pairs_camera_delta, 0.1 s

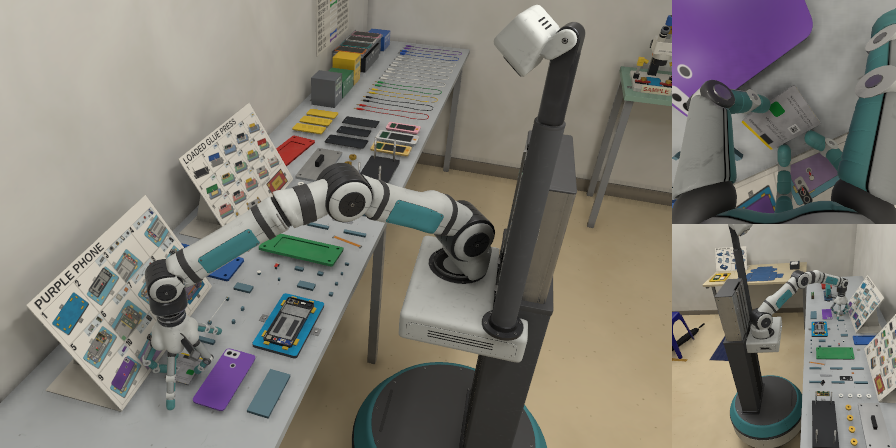R -348 322 1316, -1 82 57, -96 -16 22, 56, tips 0 -39 140, 112 -37 129, 20 28 136, -20 28 136, -112 -37 129. Base. Camera 1033, 1 -82 -57

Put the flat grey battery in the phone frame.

position x=+0 y=+1 z=+0 rotation rx=+0.0 ry=+0.0 rz=+0.1 grip=-17 thumb thumb_x=+0 thumb_y=+6 thumb_z=-2 index index_x=-6 index_y=+2 index_z=+5 middle middle_x=-2 middle_y=-4 middle_z=+0 ring ring_x=+2 ring_y=-4 ring_z=+0 little little_x=+6 little_y=+2 little_z=+5 | base forward=+0 left=+0 turn_left=+0.0
